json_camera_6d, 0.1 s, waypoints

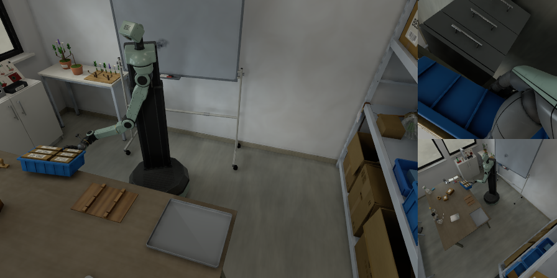R -1059 119 1928, -33 13 -93, -19 96 20, 98, tips 20 -1 149, 27 117 150, 5 117 150, -16 115 145. Base. Camera 1334, 2 -79 -62
{"arm": {"position": [-1.059, 0.119, 1.928], "rotation": [-0.924, -0.244, 0.295, -0.190, 0.961, 0.201], "gripper": 0.098, "thumb": [0.020, -0.001, 0.149], "index": [0.027, 0.117, 0.150], "middle": [0.005, 0.117, 0.150], "ring": [-0.016, 0.115, 0.145]}, "base": [0.000, 0.000, 0.000]}

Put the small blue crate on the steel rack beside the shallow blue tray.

{"arm": {"position": [-1.057, 0.103, 1.913], "rotation": [-0.920, -0.275, 0.279, -0.227, 0.955, 0.191], "gripper": 0.084, "thumb": [0.020, 0.036, 0.148], "index": [0.027, 0.090, 0.152], "middle": [0.006, 0.100, 0.150], "ring": [-0.015, 0.108, 0.146]}, "base": [0.000, 0.000, 0.001]}
